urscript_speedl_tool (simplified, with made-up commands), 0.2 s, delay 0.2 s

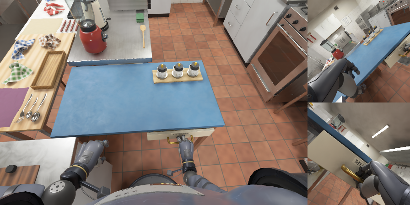R 153 848 277, -5 65 76, -5 -76 64, 0, tips 15 44 117, 25 50 122, 4 45 119, -10 44 55, -22 43 49. L -192 588 139, 4 97 25, -17 25 -95, 21, tips 15 -22 125, 15 -72 125, 7 -43 74, -10 -41 65, -21 -39 59. Base. Head -5 58. Camera 1610, 0 85 53, 100 0 0

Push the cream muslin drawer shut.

right: speedl(in_tool([-0.001, 0.009, 0.015, 0.00, 0.00, 0.00]), a=5)
right: rq_move(255)
right: set_thumb([0.016, 0.068, -0.038])
right: set_index([-0.013, -0.038, -0.019])
right: set_middle([0.001, -0.036, -0.021])
right: set_ring([0.001, -0.002, 0.005])
right: set_little([0.001, -0.005, 0.009])
left: speedl(in_tool([0.000, 0.000, 0.000, 0.00, 0.00, 0.00]), a=5)
left: rq_move(200)
left: set_thumb([0.000, 0.000, 0.000])
left: set_index([0.000, 0.000, 0.000])
left: set_middle([0.000, 0.000, 0.000])
left: set_ring([0.000, 0.000, 0.000])
left: set_little([0.000, 0.000, 0.000])
set_base([0.000, 0.000, 0.00])
set_head([0.00, 0.00])
